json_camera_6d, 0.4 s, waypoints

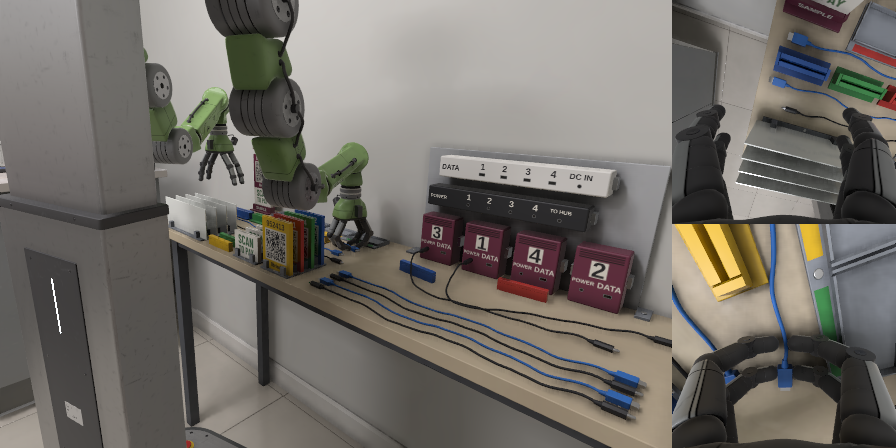R 38 71 1161, -1 97 25, 87 -11 48, 8, tips 18 -12 130, 18 12 130, -18 16 131, -18 -15 131. L -394 -155 1401, -2 96 28, 89 15 -43, 126, tips 18 74 147, 18 -74 147, -18 -74 147, -18 74 147. Base. Camera 367, 2 -97 -26
{"right": {"position": [0.038, 0.071, 1.161], "rotation": [-0.492, -0.225, 0.841, 0.871, -0.112, 0.479], "gripper": 0.008, "thumb": [0.018, -0.012, 0.130], "index": [0.018, 0.012, 0.130], "middle": [-0.018, 0.016, 0.131], "ring": [-0.018, -0.015, 0.131]}, "left": {"position": [-0.394, -0.155, 1.401], "rotation": [0.457, -0.242, 0.856, 0.889, 0.149, -0.433], "gripper": 0.126, "thumb": [0.018, 0.074, 0.147], "index": [0.018, -0.074, 0.147], "middle": [-0.018, -0.074, 0.147], "ring": [-0.018, 0.074, 0.147]}, "base": [0.000, 0.000, 0.000]}

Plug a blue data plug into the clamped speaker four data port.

{"right": {"position": [0.038, 0.073, 1.161], "rotation": [-0.492, -0.223, 0.842, 0.871, -0.111, 0.479], "gripper": 0.000, "thumb": [0.018, -0.007, 0.130], "index": [0.018, 0.005, 0.130], "middle": [-0.018, 0.017, 0.130], "ring": [-0.018, -0.016, 0.130]}, "left": {"position": [-0.394, -0.155, 1.401], "rotation": [0.457, -0.241, 0.856, 0.889, 0.150, -0.433], "gripper": 0.126, "thumb": [0.018, 0.074, 0.147], "index": [0.018, -0.074, 0.147], "middle": [-0.018, -0.074, 0.147], "ring": [-0.018, 0.074, 0.147]}, "base": [0.000, 0.000, 0.000]}
